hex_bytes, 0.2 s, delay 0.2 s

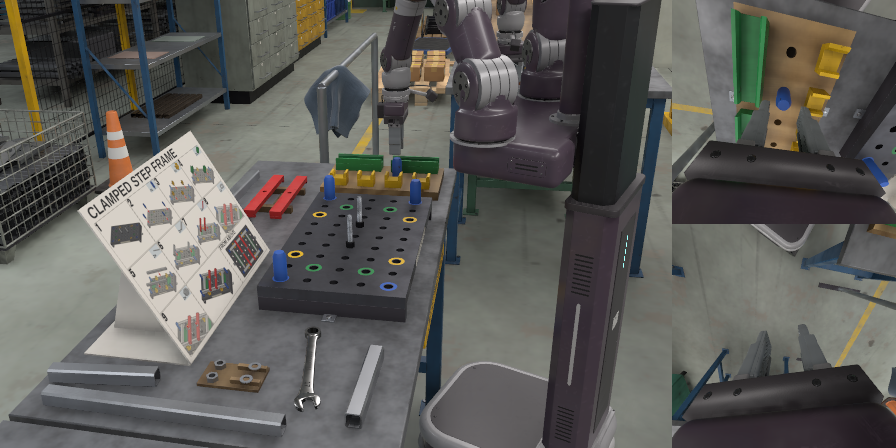R 455 464 1944, 0 100 0, -99 0 -13, 40. L 136 559 1739, 0 100 0, -22 0 -98, 40. Base. Camera 643, -1 40 91, 100 3 0

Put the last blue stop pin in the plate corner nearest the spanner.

8008008008008008009348037FC8E4800800800934800800800
